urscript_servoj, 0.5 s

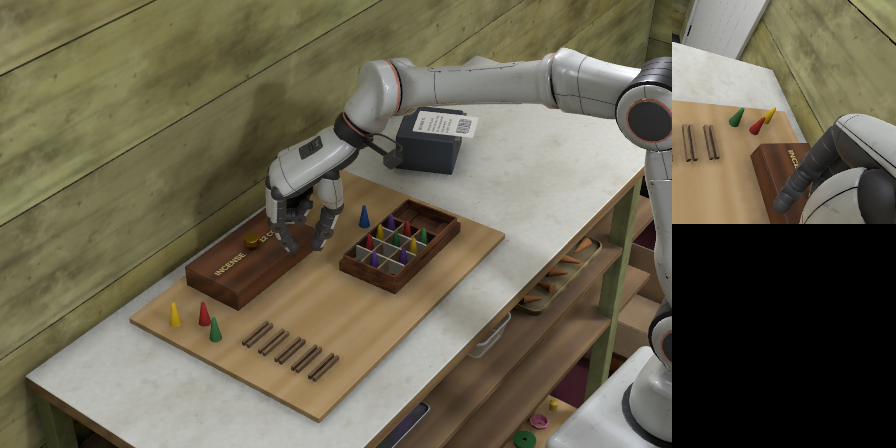R joints -12 11 96 20 54 -72, 628 234 97, 2 3 -100, 61 79 3, 6, tips 21 46 176, 22 87 178, 9 61 105, -14 57 94, -30 56 84. Torso joints 304. Camera -393 1241 1182, 55 -59 -59, -74 -68 -2
servoj([-0.2141, 0.1916, 1.6798, 0.3420, 0.9437, -1.2588])
rq_move(243)
set_thumb([0.021, 0.046, 0.176])
set_index([0.022, 0.087, 0.178])
set_middle([0.009, 0.061, 0.105])
set_ring([-0.014, 0.057, 0.094])
set_little([-0.030, 0.056, 0.084])
set_torso([0.304])

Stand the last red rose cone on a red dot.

servoj([-0.3895, 0.3713, 1.4617, 0.2689, 0.8706, -1.0272])
set_thumb([0.021, 0.046, 0.177])
set_index([0.022, 0.086, 0.178])
set_little([-0.030, 0.055, 0.084])
